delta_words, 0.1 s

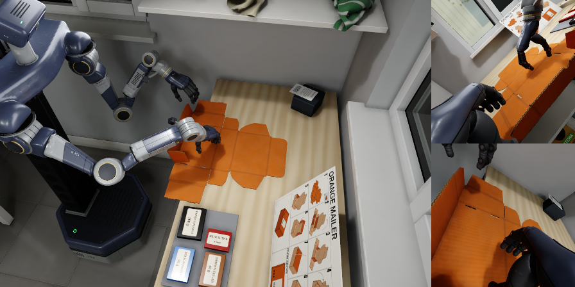R -57 1026 861, -1 100 0, 56 1 83, 61, tips 15 9 124, 21 85 125, 4 85 125, -12 86 122, -28 88 109. L -145 974 1087, 29 95 -12, -82 32 47, 63, tips 15 -8 124, 21 -86 125, 4 -85 125, -12 -86 122, -28 -88 110. Base. Camera 1872, -1 76 65, 100 1 0

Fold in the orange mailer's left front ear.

R down 29 away 2 ccw 2 open 1t500500500i500499500r500500500l500500500 L left 28 down 6 away 11 tipnear 2 ccw 8 tipright 3 close 1i500500500m500500500r500499500l500499499 B500500500
